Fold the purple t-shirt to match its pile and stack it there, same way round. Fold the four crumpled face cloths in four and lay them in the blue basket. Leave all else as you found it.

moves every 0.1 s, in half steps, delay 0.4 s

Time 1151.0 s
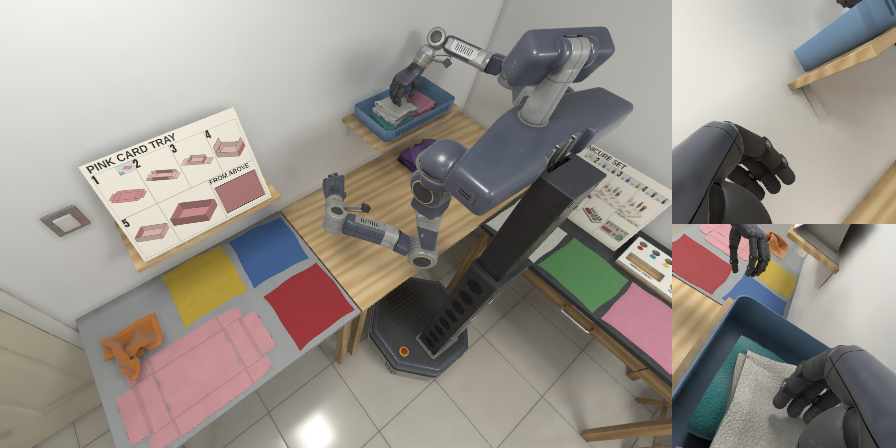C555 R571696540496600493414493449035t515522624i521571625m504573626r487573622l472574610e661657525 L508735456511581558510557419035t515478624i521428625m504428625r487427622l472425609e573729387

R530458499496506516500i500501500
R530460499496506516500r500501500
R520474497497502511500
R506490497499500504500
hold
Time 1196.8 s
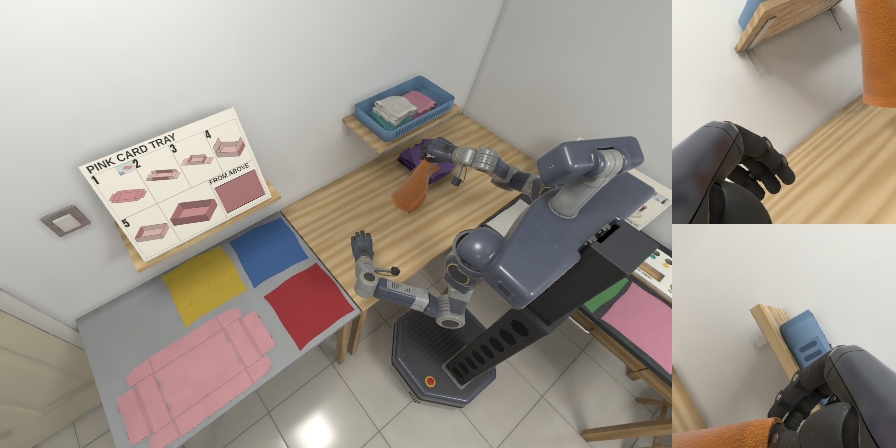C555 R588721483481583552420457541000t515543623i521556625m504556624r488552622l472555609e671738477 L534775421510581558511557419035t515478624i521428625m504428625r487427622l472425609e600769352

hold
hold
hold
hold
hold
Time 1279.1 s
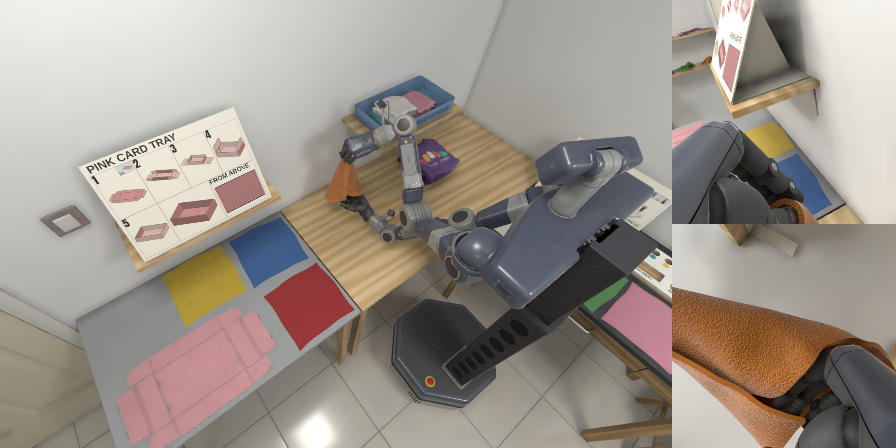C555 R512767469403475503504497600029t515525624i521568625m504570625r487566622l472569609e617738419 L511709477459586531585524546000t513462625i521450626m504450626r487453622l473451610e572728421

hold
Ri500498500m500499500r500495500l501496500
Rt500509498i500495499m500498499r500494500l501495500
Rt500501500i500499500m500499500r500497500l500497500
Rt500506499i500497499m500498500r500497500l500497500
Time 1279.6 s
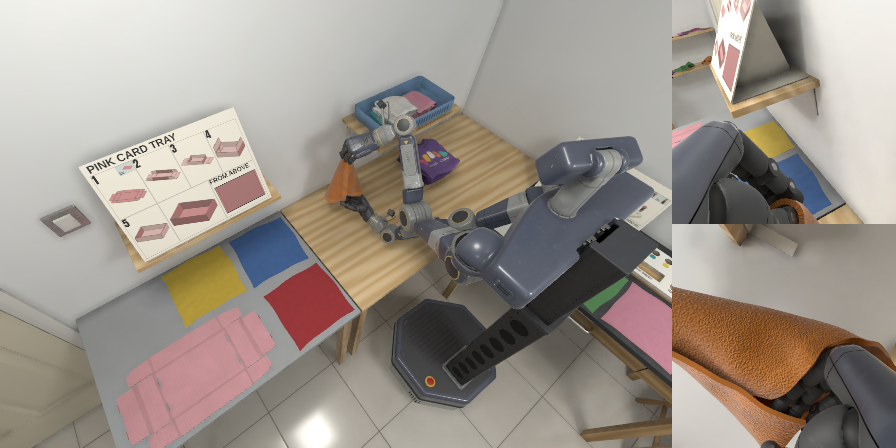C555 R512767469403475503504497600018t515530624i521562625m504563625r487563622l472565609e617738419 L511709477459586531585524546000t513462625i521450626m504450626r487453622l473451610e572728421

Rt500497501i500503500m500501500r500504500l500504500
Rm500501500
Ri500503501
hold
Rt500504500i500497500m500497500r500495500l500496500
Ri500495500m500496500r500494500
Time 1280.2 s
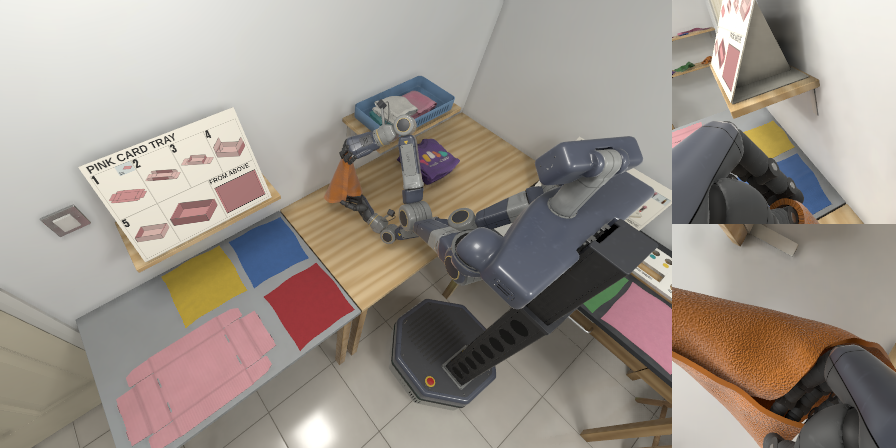C555 R512767469403475503504497600013t515533624i521561625m504562625r487561622l473563609e617738419 L511709477459586531585524546000t513462625i521450626m504450626r487453622l473451610e572728421

Ri500495500m500496500r500494500l500496500
Rt500504500i500495500m500496500r500494499l500496500
Ri500495500m500496500r500494499l500496500
Rt500503500i500495500m500496500r500494500l500496500
Rt500504500i500494500m500495500r500495500l500496500
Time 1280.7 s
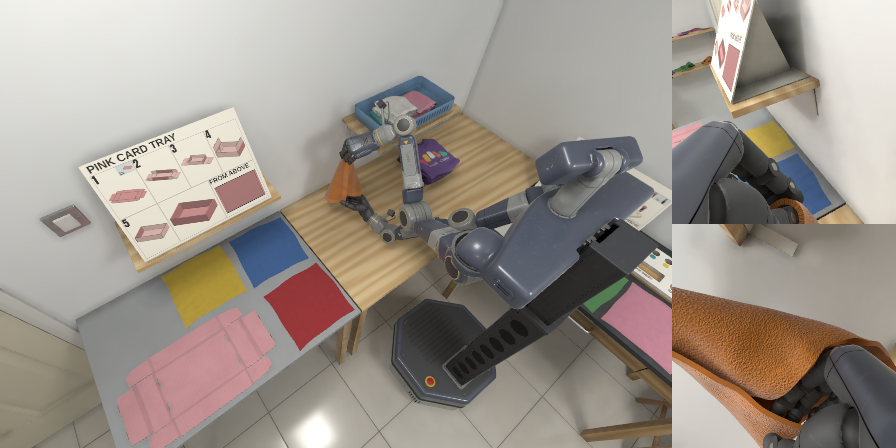C555 R512767469403475503504497600007t515536624i521558626m504558625r487556622l473560609e617738419 L511709477459586531585524546000t513462625i521450626m504450626r487453622l473451610e572728421

Rt500505500i500494499m500495500r500495500l500496500
Rt500506500i500493498m500495500l500495500
Rt499503499m500494500l500495500
Rt500505498i500496499m500498499l500496500
Rt500513496i499493498m500497498
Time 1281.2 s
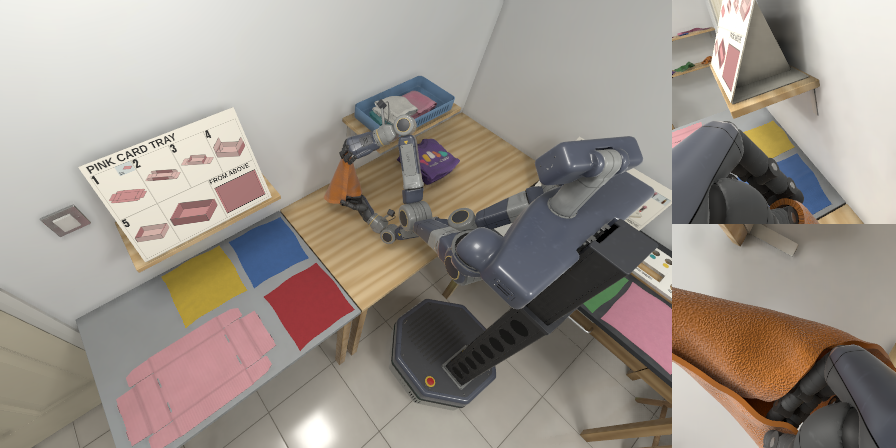C555 R512767469403475503504497600001t516537625i521553626m504553626r487548622l472554609e617738419 L511709477459586531585524546000t513462625i521450626m504450626r487453622l473451610e572728421

Rt501520494i499490497m501496497
Rt502524492i498488495m501495497
hold
Rm500494497
hold
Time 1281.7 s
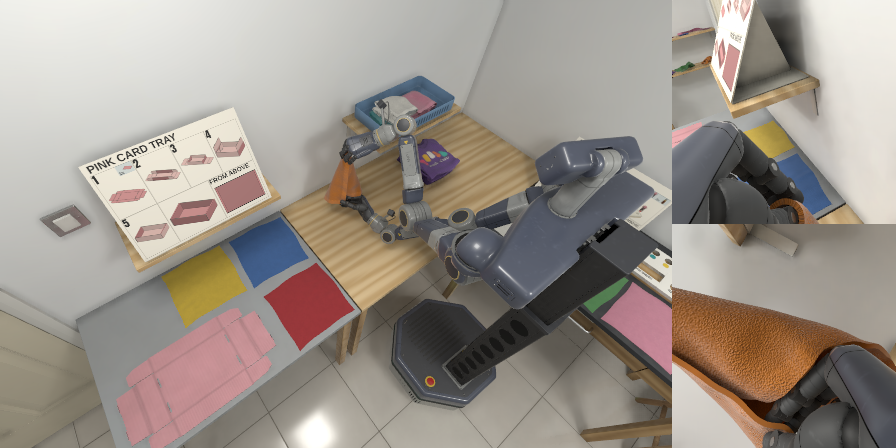C555 R512767469403475503504497600000t516537626i521552626m504551626r487547621l472549609e617738419 L511709477459586531585524546000t513462625i521450626m504450626r487453622l473451610e572728421

hold
Rt502521492i500486495
hold
hold
hold
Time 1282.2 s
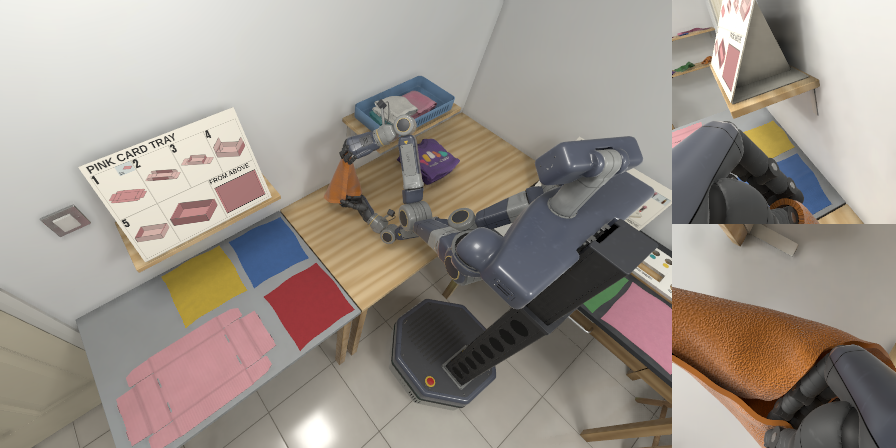C555 R512767469403475503504497600000t515539625i520553626m503552626r487547621l472549609e617738419 L511709477459586531585524546000t513462625i521450626m504450626r487453622l473451610e572728421

hold
hold
hold
hold
hold
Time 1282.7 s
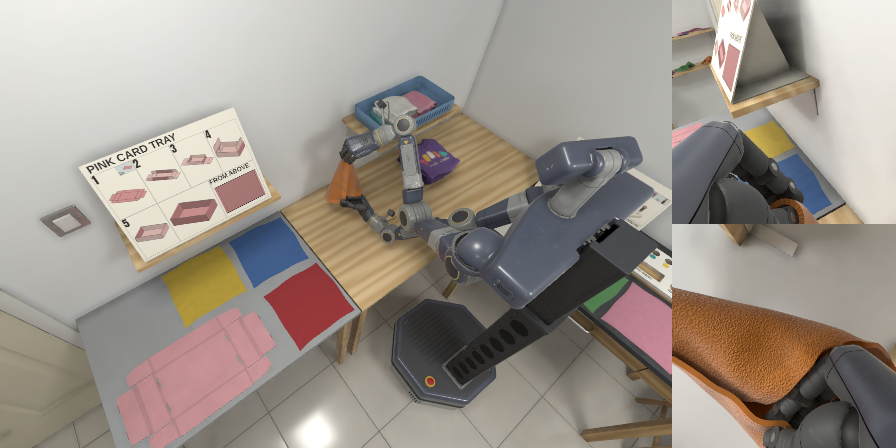C555 R512767469403475503504497600000t516539625i522552626m503551625r487547621l472549609e617738419 L511709477459586531585524546000t513462625i521450626m504450626r487453622l473451610e572728421

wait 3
R516504496500496497500 L503502494500502500500
R528506494501492493500 L506506492499506499500
R537502492501490490500 L506506489500508497500
R537498492499490490500 L506504489501508499500
R545502494499488487500 L507510487499508499500
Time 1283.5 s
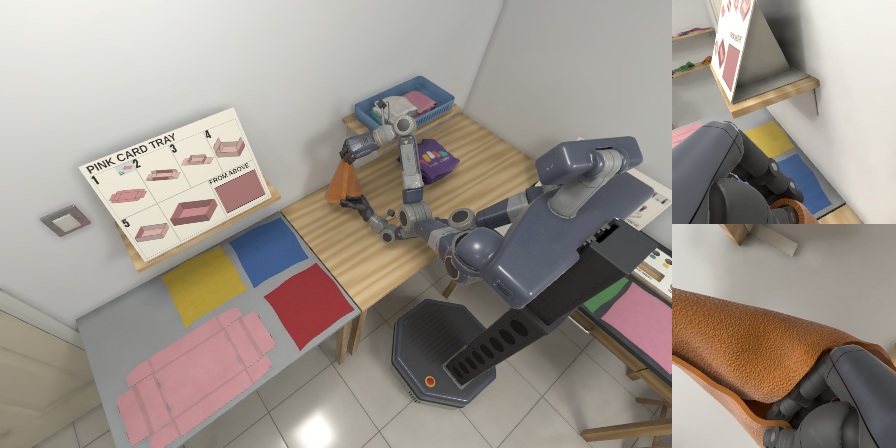C555 R512767470403475503503497600000t516539625i522552626m503551625r487547621l472549609e617739416 L511709477459586531585524546000t513462625i521450626m504450626r487453622l473451610e572729420

R562504494500484483500 L507516484497512497500
R574502492499480479500 L508520480500516497500
R575496490499478479500 L510524479500516497500
R572492493497478480500 L511526477499516496500
R568492492499480482500 L511526480499516496500
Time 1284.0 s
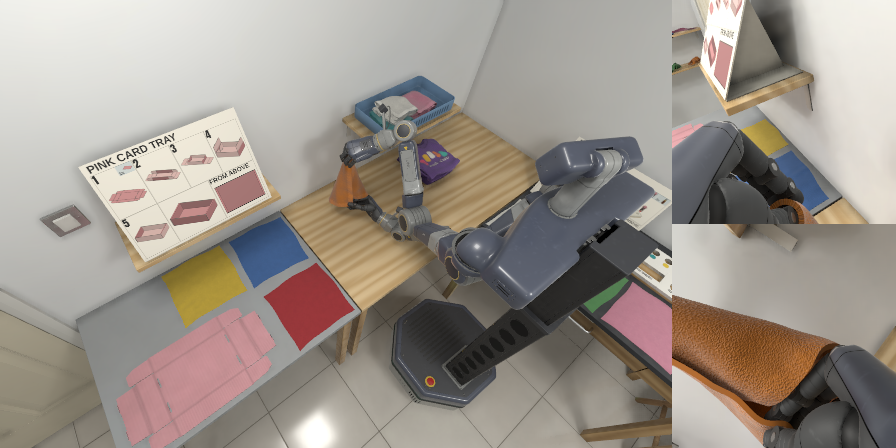C555 R525769467401488490490498599000t516539625i522552626m503551626r487547621l472549609e627746397 L513713473464587534590523537000t513462625i521450626m504450626r487453622l473451610e572734417

R565492492497480483500e588542534 L513528482500514497500
R564490490497478480500e565524523 L513530479500514497500
R566492490497478477500e549516518 L514532477499516496500
R566492490497478477500 L514534477499516496500
R559486494497478477500 L513530479499514496500
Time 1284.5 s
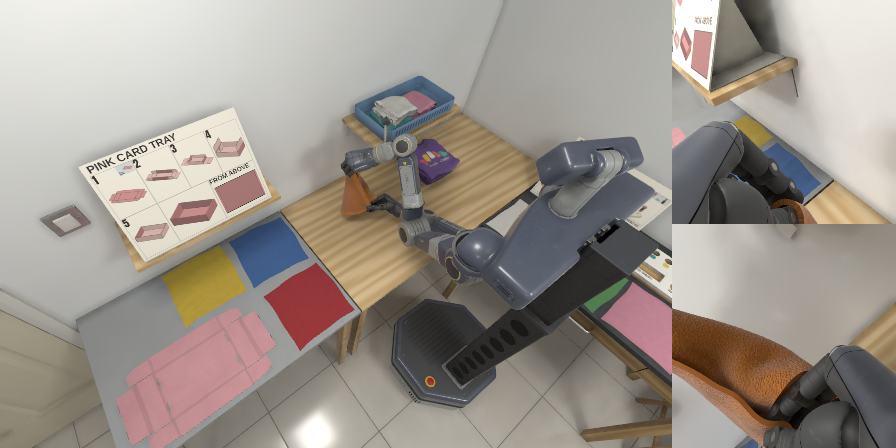C555 R542769463404506472472501596000t516539625i522552626m503551625r487546621l472549609e657764400 L515719469472588538595520525000t514462625i521450626m504450626r487453622l473451610e573743411

R547478501499476476500 L510520482499510496500
R538472510500474475500 L506510486500506494500
R534466514500474475500 L503506486501504493500
R531464514503476475500 L504506484500504492500
R530464513503476475500 L507508484499506493500
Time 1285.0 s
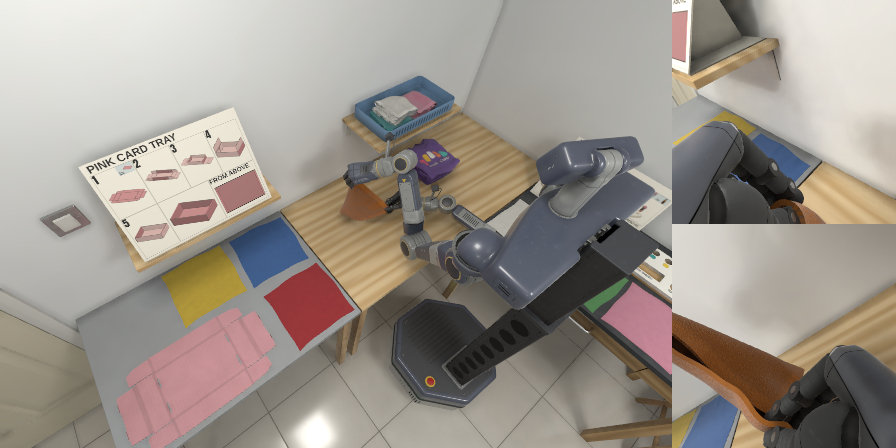C555 R559767461415524453454511588000t516539625i522552626m503551625r487546621l472549609e664767404 L519728463480589540598517511000t514462625i521450626m504450626r487453622l473451610e575751403

R530462513500474475500 L510508484500506494500
R528462511500474475500 L510508484500504494500
R527462510503474475500 L511510486500504494500
R525462511503474475500 L514512486501504493500
R521464510501476476500 L514510486501504493500
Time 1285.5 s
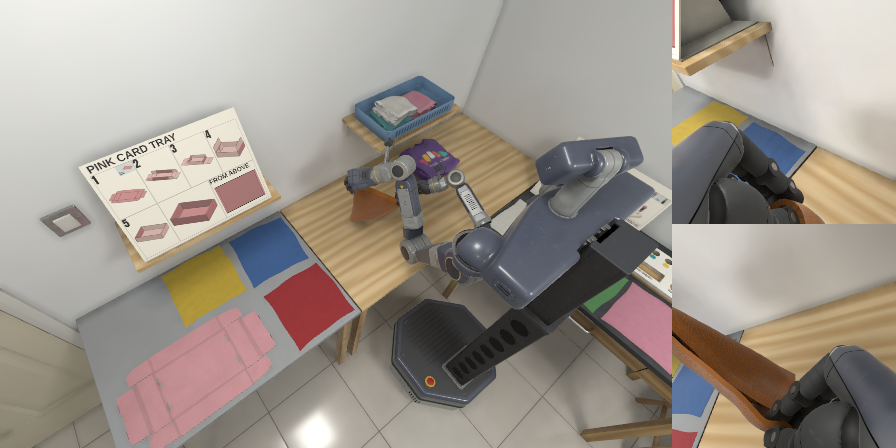C555 R569757465439545435439525575000t516539625i522552626m503551625r487546621l472549609e643761412 L520731459489590541599510506000t514462625i521450626m504450625r487453622l473451610e575752401

R517472506501482482500 L511506489500504494500
R513474507501486487500e486480542 L510506493
R508474508501488490500e523502568 L510504493500502497500
R508478506500488489500e557516591 L510504493500502497500
R513482501499486484500e568508599 L513506493500502497500
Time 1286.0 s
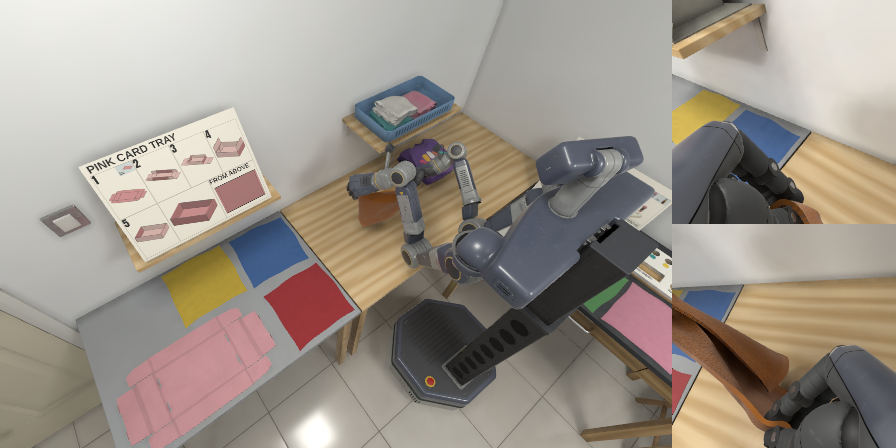C555 R575749467463556426431538562000t516540625i522552626m503551625r487546621l472549609e630751427 L523734456495591542600504502000t514462625i521450626m504450625r487453622l473451610e576754399

R513478501500484483500e561490600 L514508492500504497500
R511476503506486486500e548478591 L511510489500504494500
R503470503516490496500e531478562 L503512486499502493500
R493464501524494504500e517480540 L494512486497500494500
R487462499530496507500e506482528 L493512484496500496500
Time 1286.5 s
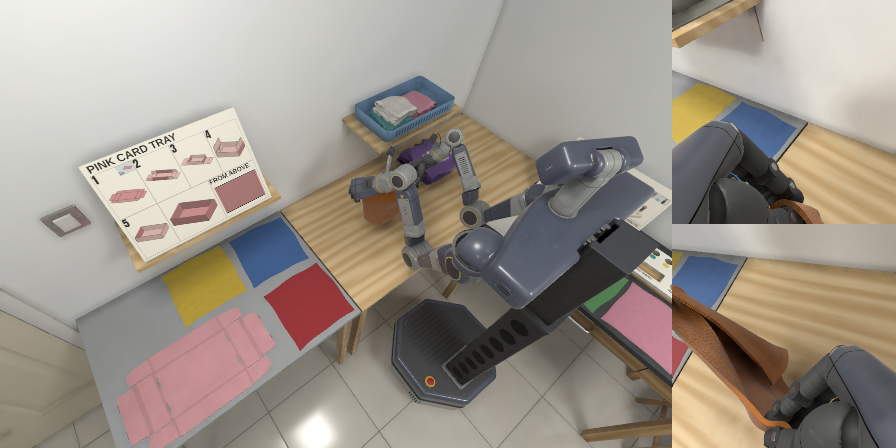C555 R579743469480560423430546554000t516540625i522552626m503551625r487546621l472549609e642751450 L526736455498591542600502500000t514462625i521450626m504450625r487453622l473451610e577756397

R484462499531496508500e497484520 L494514483496500496500
R484462499530496510500 L496514484497500494500
R484462499530496510500 L497512486497500494500
R484464499531496508500 L497512486497500494500
R483464497531496508500 L499512487499500496500
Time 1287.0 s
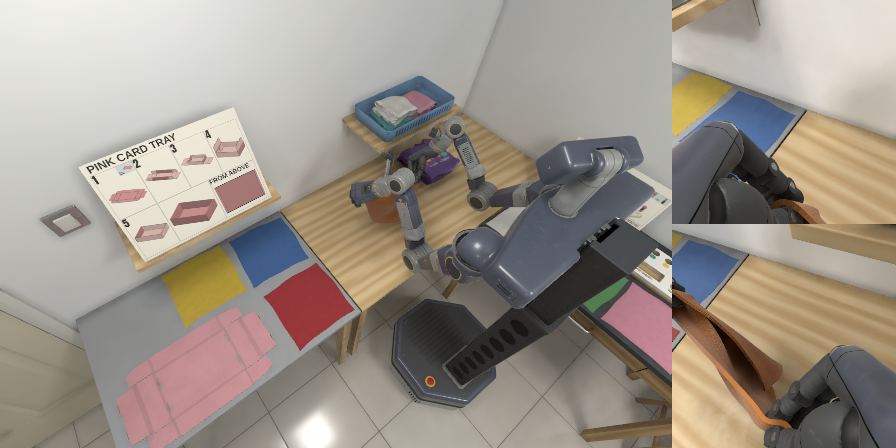C555 R577735471486576437426534558000t516540625i522553626m503551626r487546621l472549609e646746461 L526740451504592539600496499000t514462625i521450626m504450625r487453622l473451610e577757396

R480464497531496508500 L501512487497500497500
R480466497531496508500 L503512489496500496500
R480466497531496508500 L503512489497500494500
R479466496528496508500 L506512489497500494500
R477468494528496508500 L506510489496500496500
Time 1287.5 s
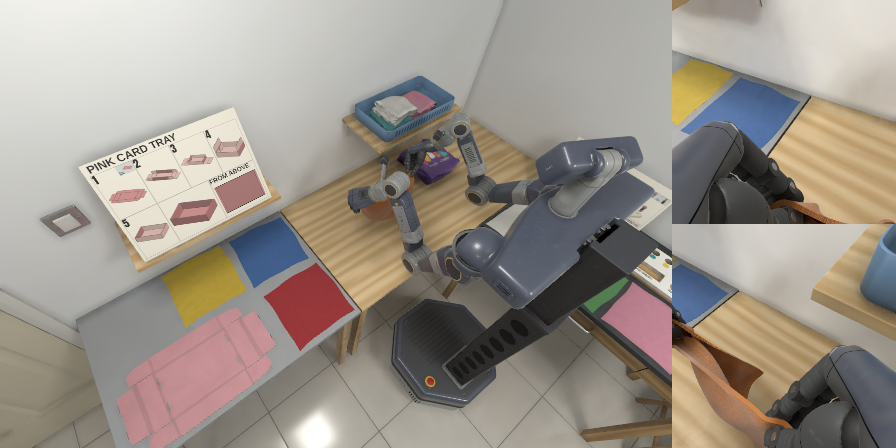C555 R572725472481590461422510561000t516540625i522553626m503551626r487546621l472549609e643741464 L525744447508592537600491499000t514462625i521450626m504450625r487453622l473451610e577758394

R480472494527496507500 L506508492496500496500
R492484497516498504500
hold
R503498500t501521492 L501500499
hold
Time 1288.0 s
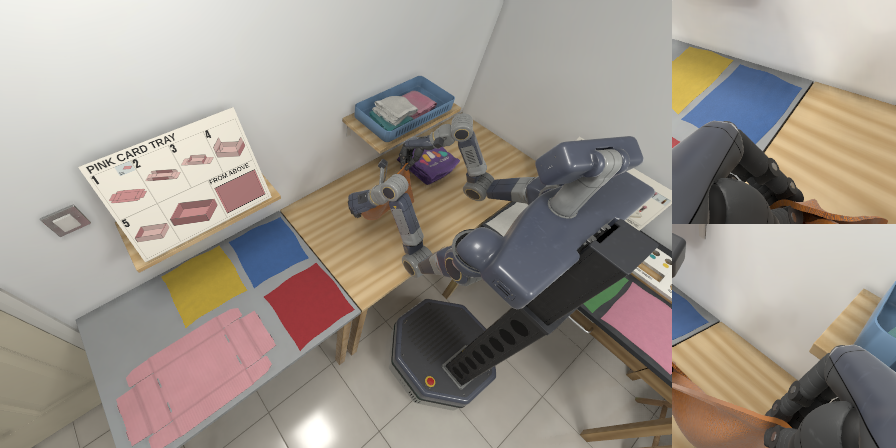C555 R566718472476596484419490558000t516540625i522553626m503551626r487546621l472549609e640737465 L526747445513593534599487499000t514462625i521450626m504450625r487453622l473451610e577758393

hold
hold
hold
hold
hold
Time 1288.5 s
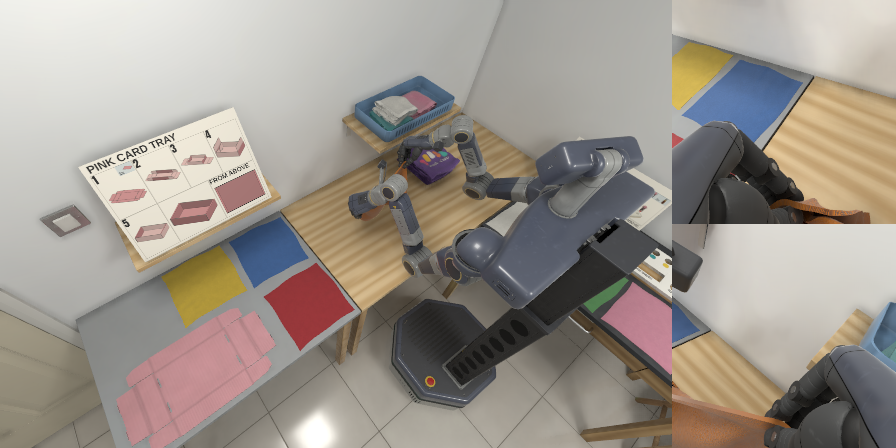C555 R565717472475596488419487557000t516540625i522553626m503551626r487546621l472549609e640737465 L527747445514593534599486499000t514463625i521450626m504450625r487453622l473451610e577758393

hold
hold
hold
hold
hold
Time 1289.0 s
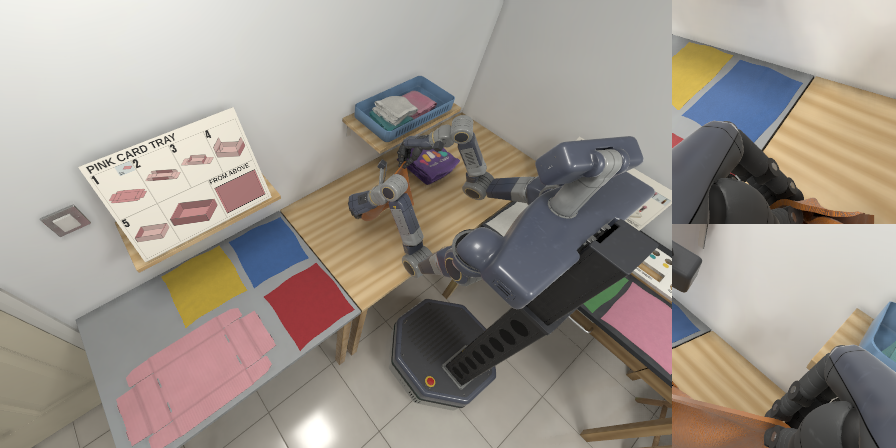C555 R565717472475596487419487557000t516540625i522553626m503551626r487546621l472549609e640737465 L527747445514593534599486499000t514463625i521450626m504450625r487453622l473451610e577758393

hold
hold
hold
hold
hold
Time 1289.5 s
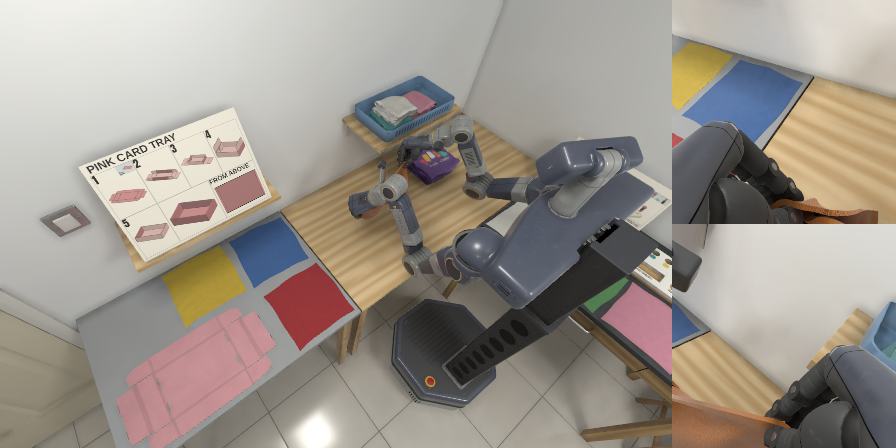C555 R565717472475596487419487558000t516540625i522553626m503551626r487546621l472549609e640737465 L527747445514593534599486499000t514463625i521450626m504450625r487453622l473451610e577758393

hold
hold
hold
hold
hold
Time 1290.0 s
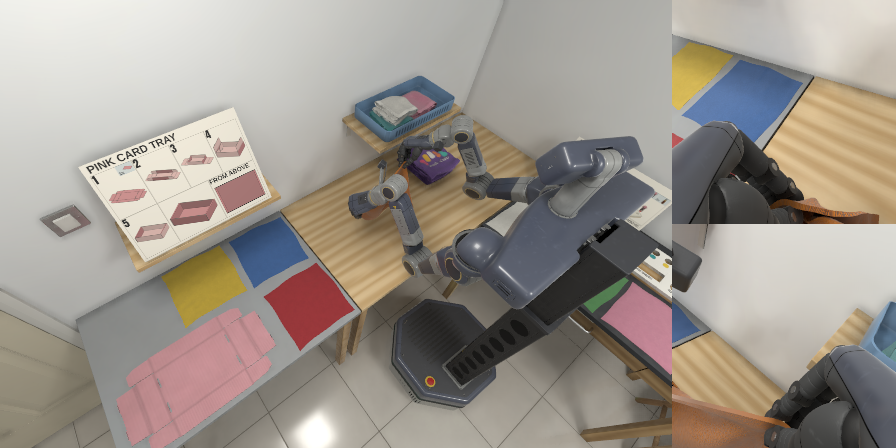C555 R565717472475596487419487558000t516540625i522553626m503551626r487546621l472549609e640737465 L527747445514593534599486499000t514463625i521450626m504450625r487453622l473451610e577758393

hold
hold
hold
hold
hold
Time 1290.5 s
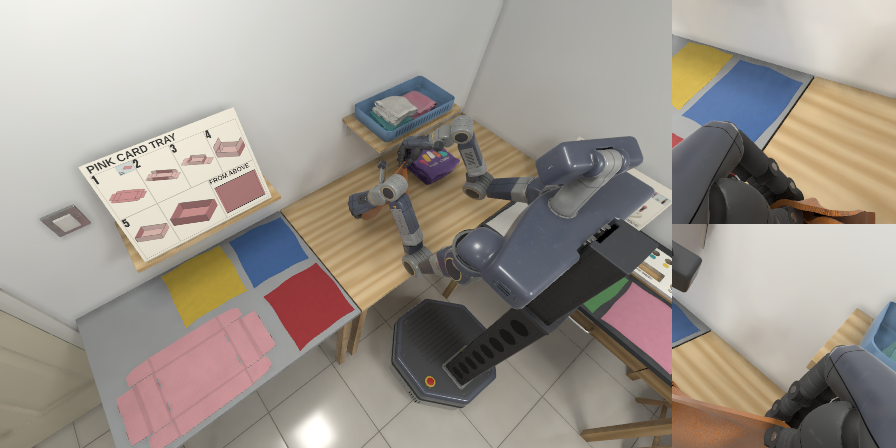C555 R565717472475596487419487558000t516540625i522553626m503551626r487546621l472549609e640737465 L527747445514593534599486499000t514463625i521450626m504450625r487453622l473451610e577758393

hold
hold
hold
hold
hold
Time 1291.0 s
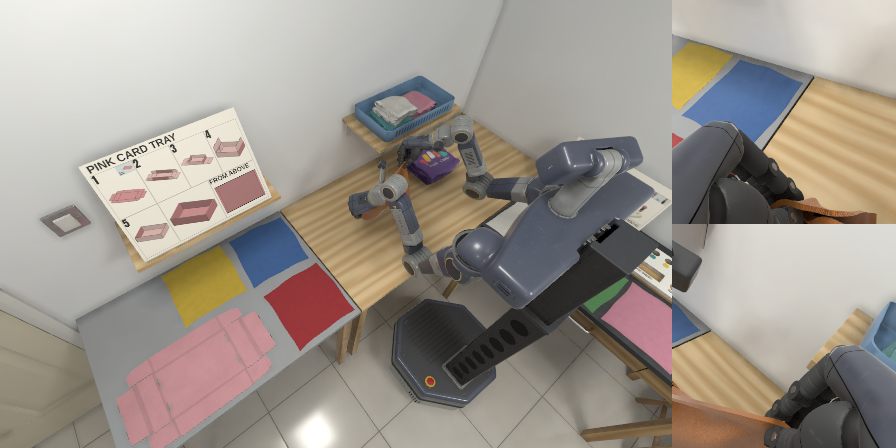C555 R565717472475596487419487558000t516540625i522553626m503551626r487546621l472549609e640737465 L527747445514593534599486499000t514463625i521450626m504450625r487453622l473451610e577758393

hold
hold
hold
hold
hold
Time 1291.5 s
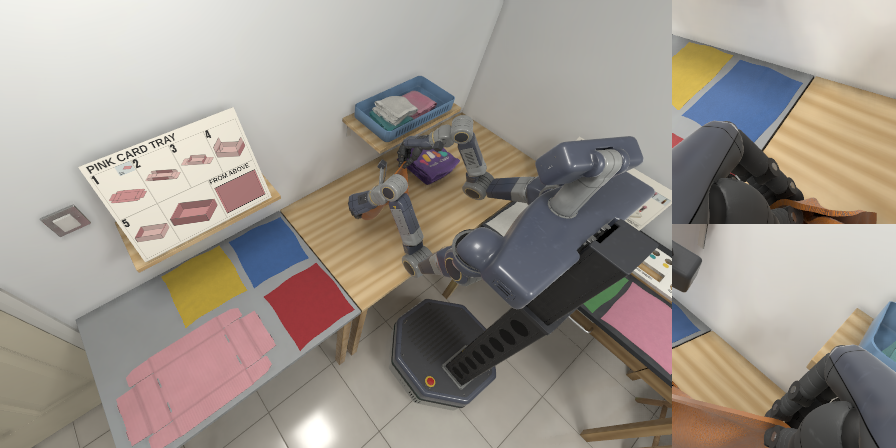C555 R565717472475596487419487558000t516540625i522553626m503551626r487546621l472549609e640737465 L527747445514593534599486499000t514463625i521450626m504450625r487453622l473451610e577758393

hold
hold
hold
hold
hold
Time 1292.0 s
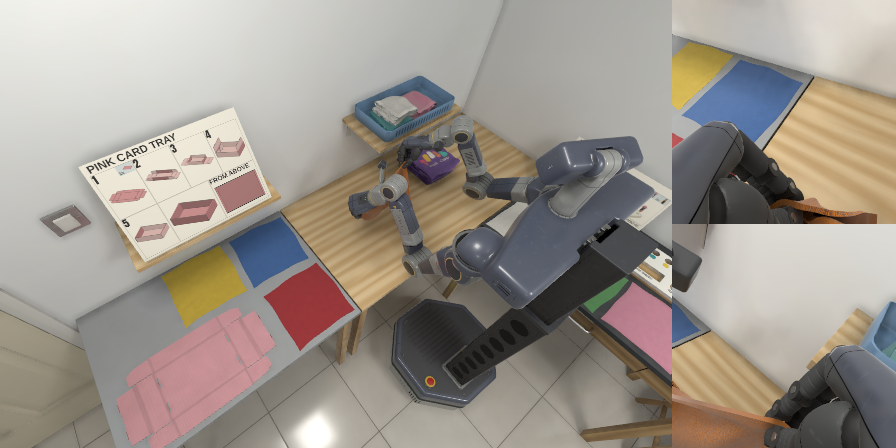C555 R565717472475596487419487558000t516540625i522553626m503551626r487546621l472549609e640737465 L527747445514593534599486499000t514463625i521450626m504450625r487453622l473451610e577758393

hold
hold
hold
hold
hold
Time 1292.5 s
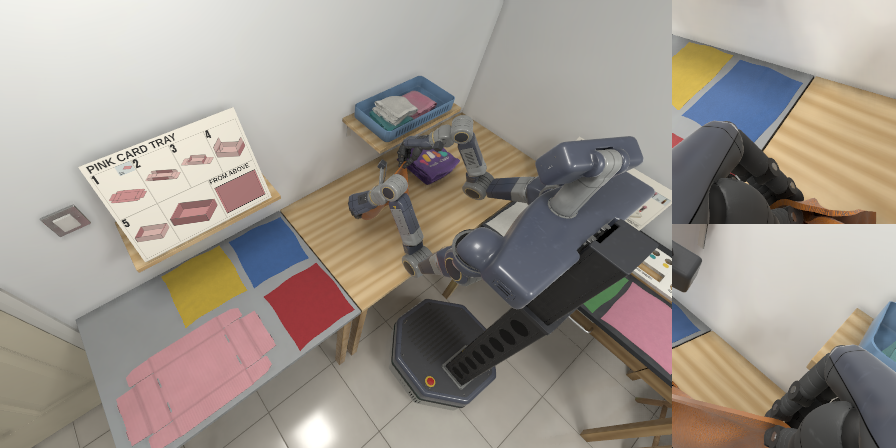C555 R565717472475596487419487558000t516540625i522553626m503551626r487546621l472549609e640737465 L527747445514593534599486499000t514463625i521450626m504450625r487453622l473451610e577758393

hold
hold
hold
hold
R504496499503498500500
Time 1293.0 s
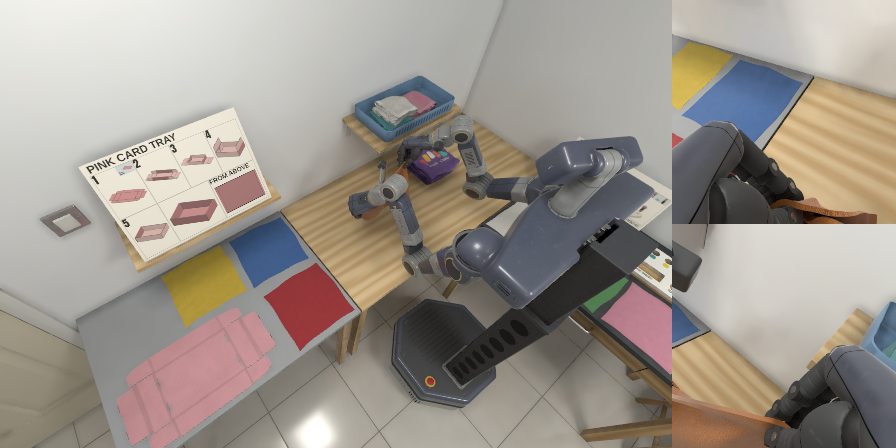C555 R565717472475596487419487558000t516540625i522553626m503551626r487546621l472549609e640737465 L527747445514593534599486499000t514463625i521450626m504450625r487453622l473451610e577758393

R501494499510490499500 L503500500500502500500
R500492497517480497500 L504502501503504500500
R500490497520476494500 L507504501503504500500
R501490499520474494500 L507504501501504499500
R500490497521474496500 L507504501501504499500
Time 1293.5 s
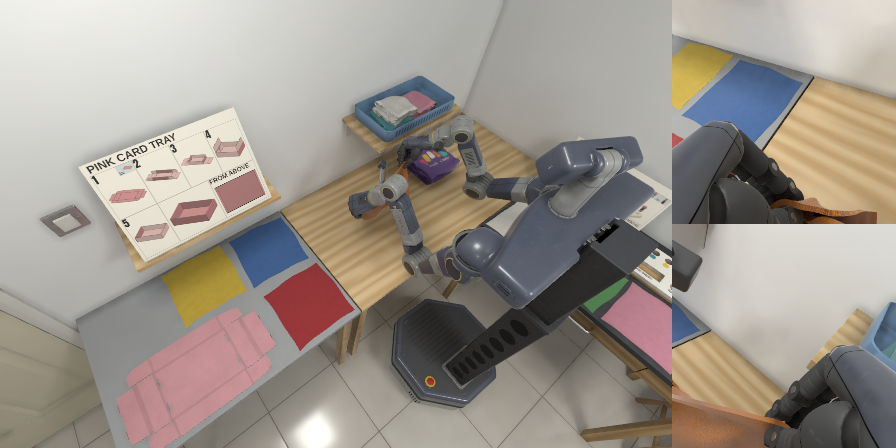C555 R565717472476596489418486556000t516540625i522553626m503551626r487546621l472549609e640737466 L527747445514593534599486499000t514463625i521450626m504450625r487453622l473451610e577758393

R500490497521474496500 L507504501
R500490497521474493500 L507504501503504500500
R500490497521474493500 L508504503
R500492497521474496500 L508504503501504499500
R501492499521474496500 L506504503501504499500
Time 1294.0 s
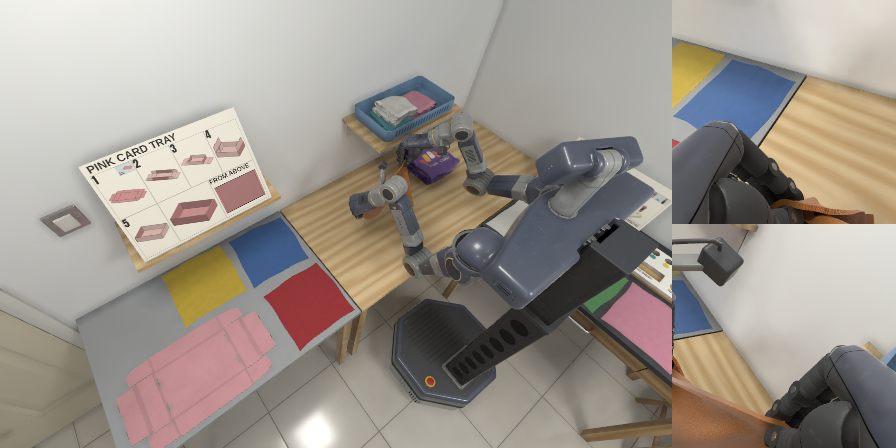C555 R564715472482598503407482530000t516540625i522553626m503551625r487546621l472549609e640734468 L528748446516592535599485496000t514463625i521450626m504450625r487453622l473451610e578759392

R501490499520474494500 L506504503501504499500
R500490497520472494500 L507504501503504500500
R500492497523472494500 L508504503503504500500
R501492496523474494500 L508504503501502499500
R501492496520474494500 L507504501501502499500
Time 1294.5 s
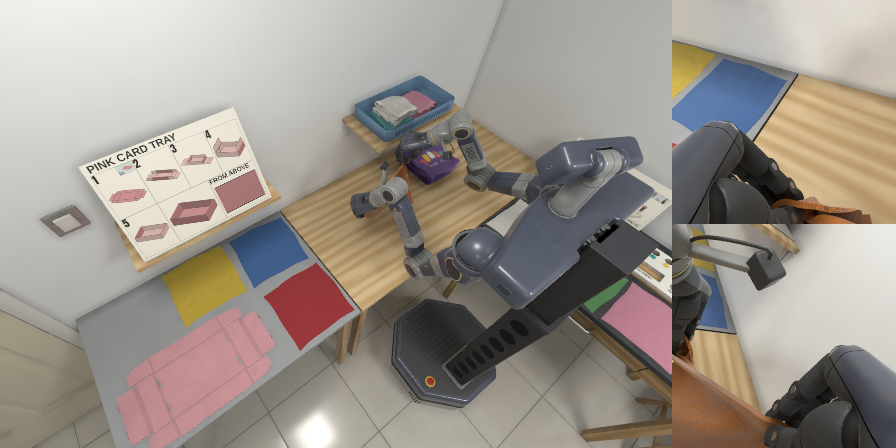C555 R564714472485597517402483506000t516540625i522553626m503551625r487546621l472549609e641730471 L530749447518592536598484492000t514463625i521450626m504450625r487453622l473451610e579760391

R501492499520474494500 L507504501501504499500
R501492499521474496500 L507504501501504499500
R501492499520476494500 L507504501503504500500
R501494499513484496500
hold
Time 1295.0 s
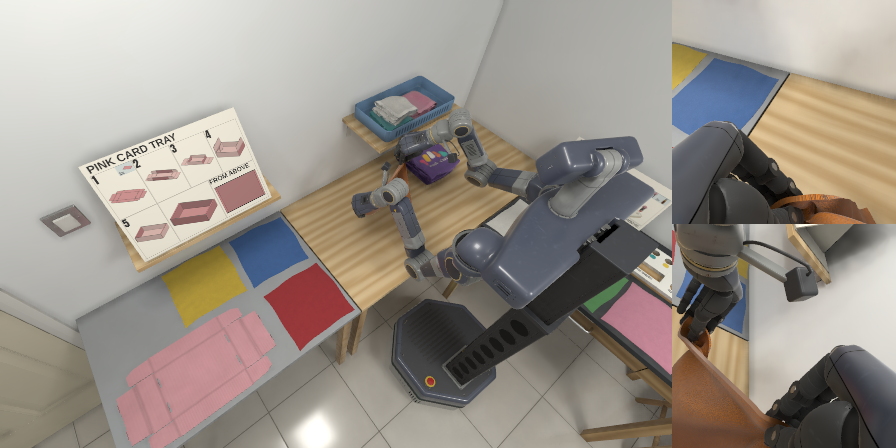C555 R563712472484593533403491477000t516541625i522553626m503550625r487546621l472549609e641726473 L532750448520591537598483489000t514463625i521450626m504450625r487453622l473451610e579760390

hold
hold
hold
hold
hold
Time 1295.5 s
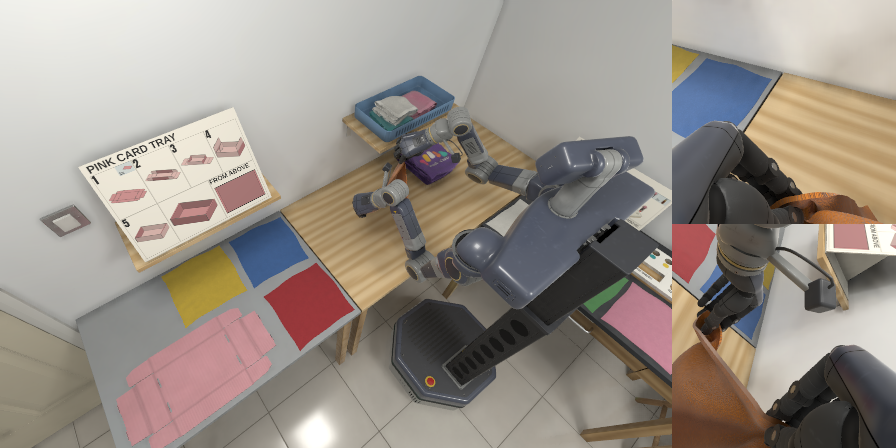C555 R563711472482590540406497465000t516541625i522553626m503550625r487546621l472549609e641725474 L532750449521590538598483487000t514463625i521450626m504450625r487453622l473451610e580761390

hold
hold
hold
hold
hold
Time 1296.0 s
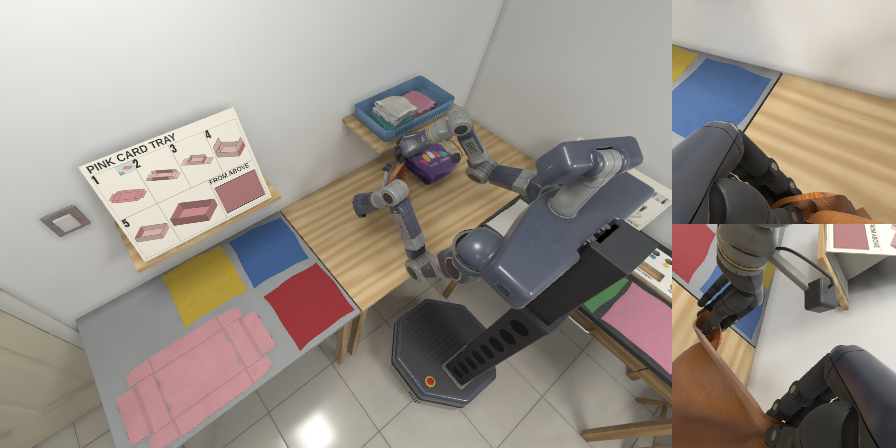C555 R563711472482590540406497465000t516541625i522553626m503550625r487546621l472549609e641725474 L532750449521590538598483487000t514463625i521450626m504450625r487453622l473451610e580761390

hold
hold
hold
hold
hold
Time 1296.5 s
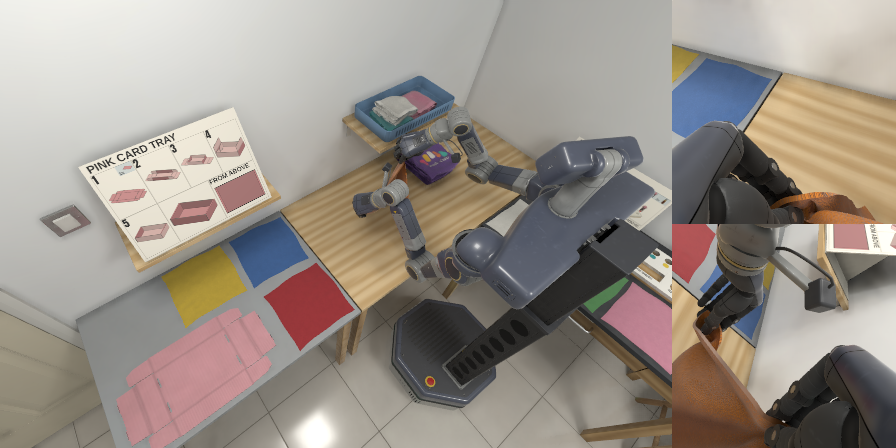C555 R563711472482590540406497465000t516541625i522553626m503550625r487546621l472549609e641725474 L532750449521590538598483487000t514463625i521450626m504450625r487453622l473451610e580761390

hold
hold
hold
L500500500500500500500
L496504513503502500500
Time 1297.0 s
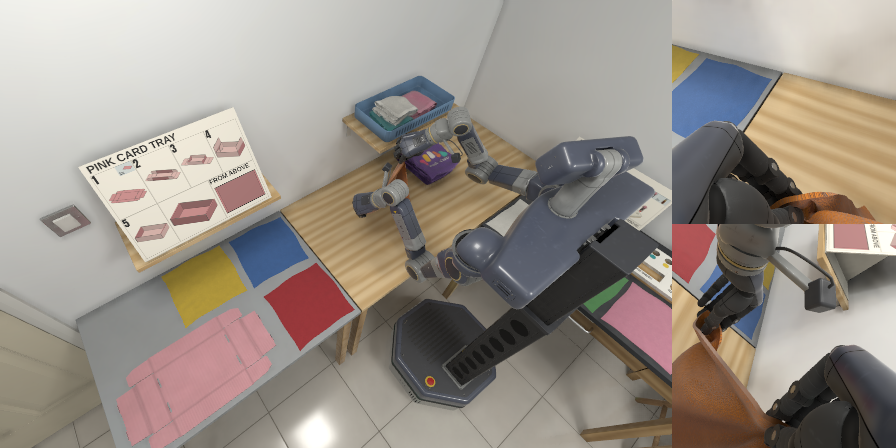C555 R563711472482590540406497465000t516541625i522553626m503550625r487546621l472549609e641725474 L532750449521590538598483487000t514463625i521450626m504450625r487453622l473451610e580761390

L492510525507502499500
L490512533510502499500
L490510533508502500500t502480492
L494506520506502500500t502488495i499504498m500498499r500494501l498495501
Lt501505499i500488501m500489500r499484501l497483501
R503496497 Lt501516500i500480501m500477501r500476500l499475500
Lt500518500i500477499m500481501r500482500l501478499
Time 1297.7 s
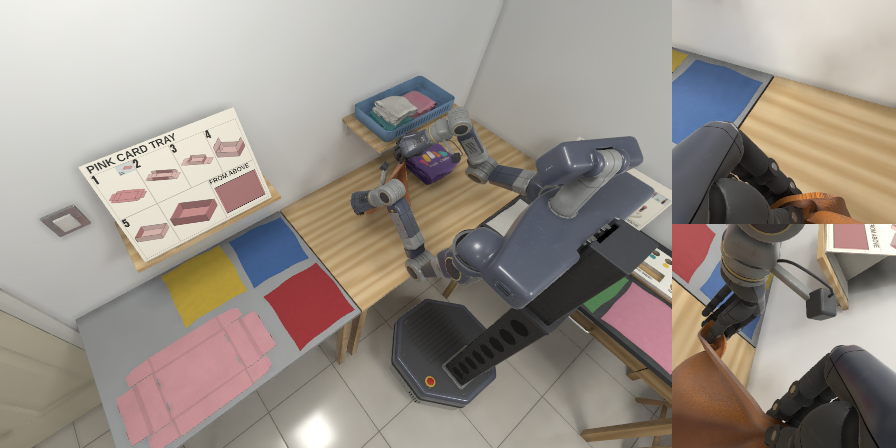C555 R563711472482590540406497465000t516541625i522553626m503550625r487546621l472549609e641725474 L530752456523587543597482484000t514463625i521450626m504451625r487453622l473451610e580760390

Lt499516500m500487500r501492499l502488499
Lt500506500i500493499m500494500r501494499l501495499
hold
Lt500499500m500498500
hold
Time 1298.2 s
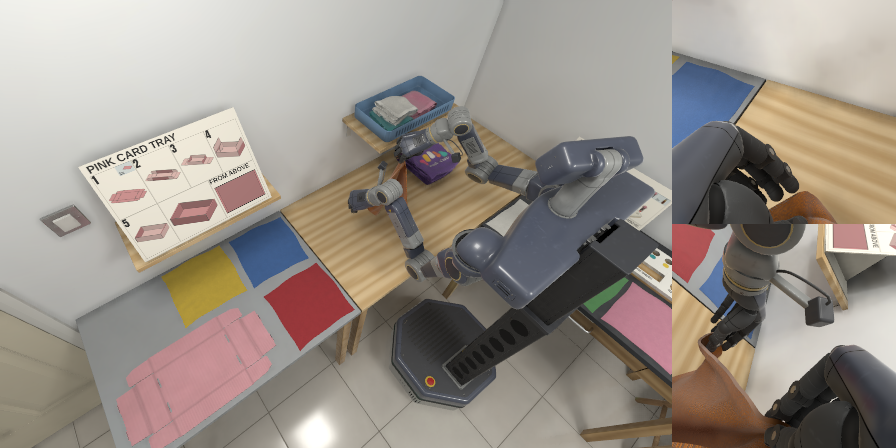C555 R563711472482590540406496465000t516541625i522553626m503550625r487546621l472549609e641725474 L530752457523587544597483484033t515478625i521430626m504430626r487430622l471426610e580761390

hold
hold
R504498499506496503500 L492496489508508500500
R507498499508490506500 L480494477516514501500
R508498497510488507500 L476494473518516501500
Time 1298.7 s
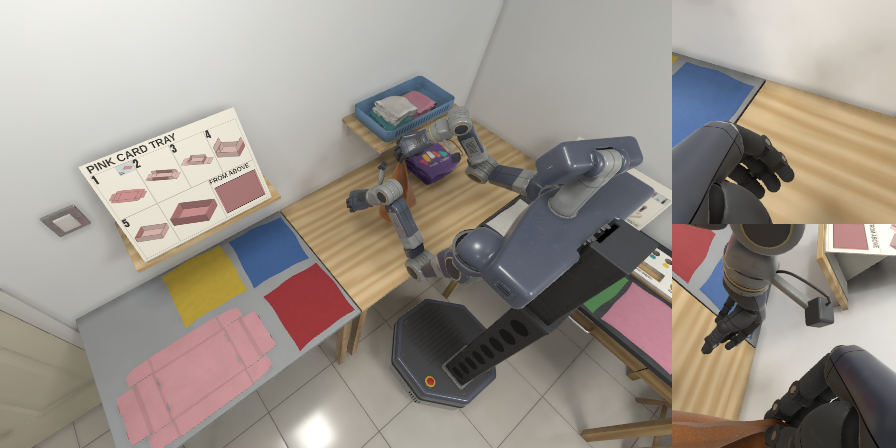C555 R563711472482590540406497465000t516541625i522553626m503550625r487546621l472549609e641725474 L530752457523587544597483484040t515481625i521426625m504426625r488426621l472423609e580761390

R508498497510488507500 L477494475520516500500
R508498497511488506500 L477494475520516500500
R508498500511488506500e517506506 L479496476518516501500l501501500
R507498499508490506500 L487506484518516499500
R507498499506492506500 L496516493518518493500i500501500
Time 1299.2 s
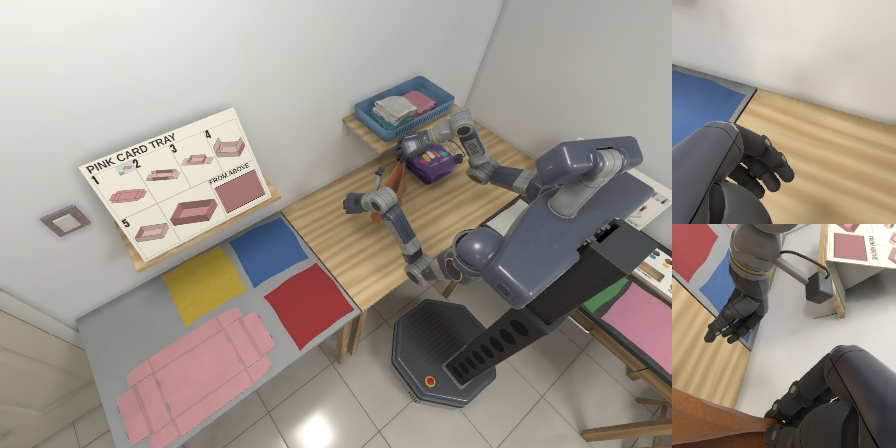C555 R564711472476587544409495458000t516541625i522553626m503550625r487546621l472549609e644727475 L526751453527582551595485472040t515481625i521426625m504426625r488426621l472423609e579763385

R507500499506492506500 L500518494517520492500
R507500499506492506500 L501518496517520492500t500499500m500501500
R507498499506494506500 L501518496517520492500
R507498499507494504500 L501520496517520492500r500501500
R507498499507492504500 L501520496517520492500
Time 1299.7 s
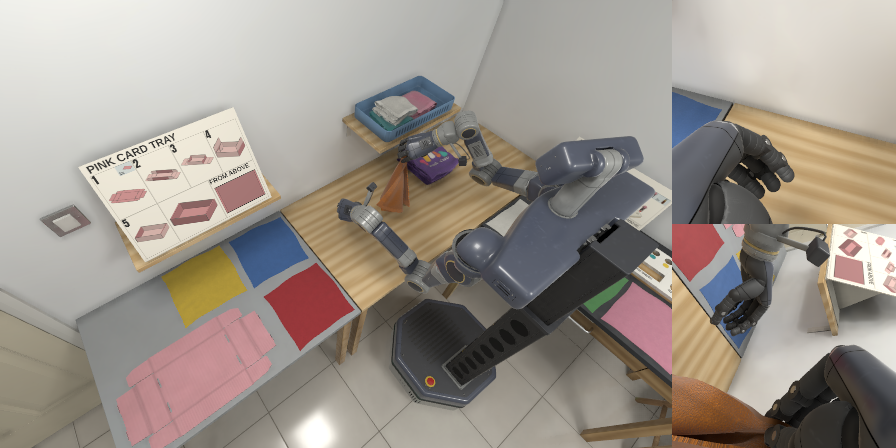C555 R565710472466581548414494449000t516541625i522553626m503550625r487546621l472549609e647730475 L522753449540570559588489453039t515481625i521427625m504426625r488426621l473424609e579764380

R507498499506492506500 L500518497517520492500l500501500
R506498500506492506500 L500518497517520492500
R506500500506492506500 L500518497517520492500t500499500i500501500
R507500499506492506500 L501520496517520492500
R507498499507492504500 L501518496517520492500t500498500m500501500
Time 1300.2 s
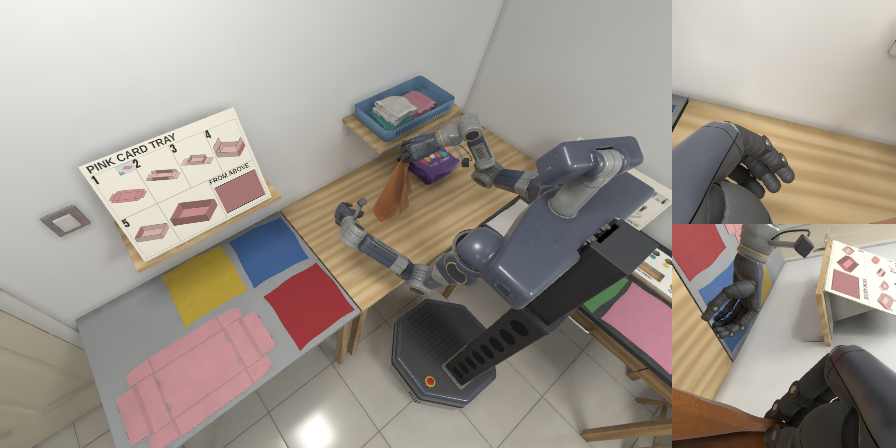C555 R566710472459577550418493443000t516541625i522553626m503550625r487546621l472549609e650732475 L523758449556558560577491437038t515480625i521427625m504427625r488426621l473424609e578765379

R507498499507494504500 L503518497517520492500t500499500
R507498499506494506500 L501520499517520492500
R507498499506492506500 L501520499517520492500
R507498499506492506500 L501516499516518493500
R504500499504496504500 L501508499510512496500
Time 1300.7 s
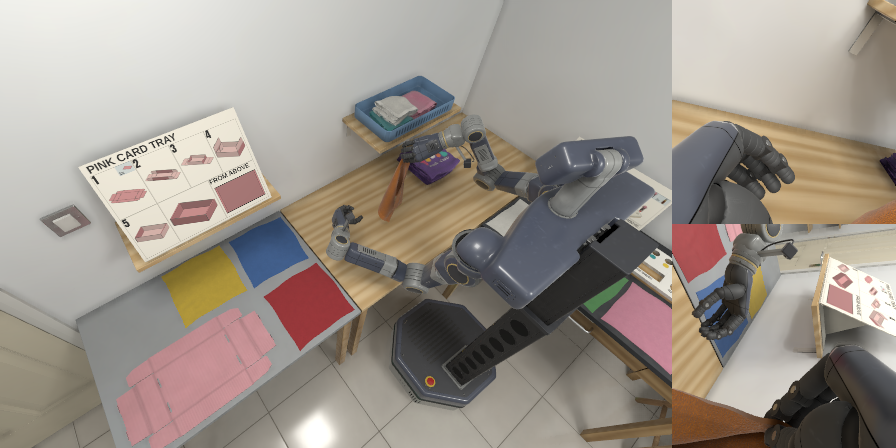C555 R567710472452571551423493437000t516541625i522553626m503550625r487546621l472549609e653735474 L523763448573541555561497421036t515478625i521428625m504428625r488427621l473425609e573763380

hold
hold
hold
hold
hold
